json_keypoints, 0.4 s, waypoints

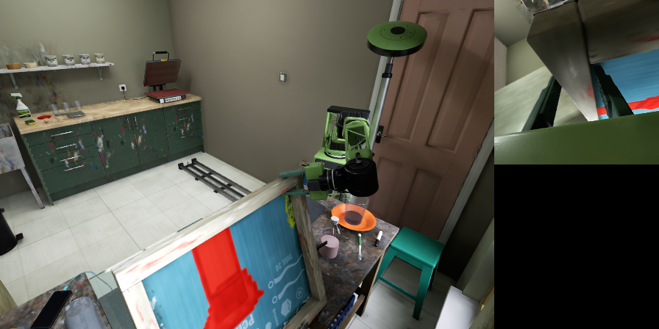R 1149 46 1289, 18 -93 -31, 8 33 -94, 53. Base. Camera 1828 325 1736, -76 -47 -46, -53 85 0
{"arm": {"points": [1128.2, 158.4, 1325.9, 1146.2, 34.3, 1323.3, 1152.2, 58.1, 1254.4]}, "base": [0.0, 0.0, 0.000]}

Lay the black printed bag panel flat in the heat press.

{"arm": {"points": [1128.0, 158.5, 1324.5, 1145.9, 32.1, 1329.2, 1152.9, 60.4, 1246.6]}, "base": [0.0, 0.1, 0.001]}
